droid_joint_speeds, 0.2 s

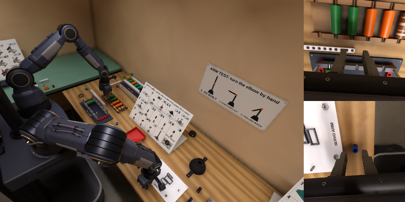R joints 61 49 18 93 -52 34 -100, 361 -513 55, 0 0 -100, -100 -4 0, 30. L joints -2 59 -7 91 -26 33 22, 510 189 89, 0 0 -100, 3 -100 0, 32. Torso joints 576. Base. Camera 84 -747 930, 53 54 -65, 76 -64 10

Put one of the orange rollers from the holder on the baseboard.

[0.00, 0.00, 0.00, 0.00, 0.00, 0.00, 0.00, 0.73, -0.08, 0.44, 0.11, -0.84, 0.13, 0.47, -0.02, 0.70, 0.000, 0.000, 0.000, 0.00]
